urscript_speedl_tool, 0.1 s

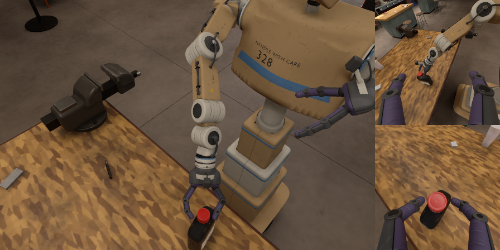R 46 743 277, -3 73 -68, -100 0 5, 53, tips 0 -34 146, 0 35 147. L 262 427 397, -77 61 18, 31 12 94, 126, tips 0 75 146, 0 -74 147. Camera 962, 0 77 64, 100 0 0

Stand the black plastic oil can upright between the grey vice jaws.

speedl(in_tool([0.000, 0.000, 0.000, 0.00, 0.00, 0.00]), a=5) # right
rq_move(185) # right
set_thumb([0.000, 0.000, 0.000]) # right
set_index([0.000, 0.000, 0.000]) # right
speedl(in_tool([0.000, 0.000, 0.000, 0.00, 0.00, 0.00]), a=5) # left
rq_move(0) # left
set_thumb([0.000, 0.000, 0.000]) # left
set_index([0.000, 0.000, 0.000]) # left
